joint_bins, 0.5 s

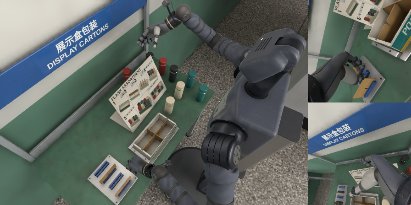R joints 55 41 -26 112 -110 83 -86, 556 -126 1348, 4 86 -51, 89 -26 -37, 96, tips 15 -12 123, 21 106 124, 4 106 125, -13 107 122, -28 104 102. L joints -34 35 -3 122 1 -39 2, 365 330 928, 25 34 -91, -91 41 -9, 14, tips 15 -32 124, 24 -61 125, 6 -62 125, -10 -40 66, -22 -39 59. Torso joints 896. Base. Camera 178 531 2024, 23 -48 -85, -87 -49 4

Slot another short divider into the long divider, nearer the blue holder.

128 128 128 128 128 128 128 255 128 128 128 128 128 128 128 128 128 128 128 128 128 128 128 133 114 153 114 123 117 144 38 128 128 128 128 128 128 128 128 128 128 128 128 128 128 128 128 128 128 128
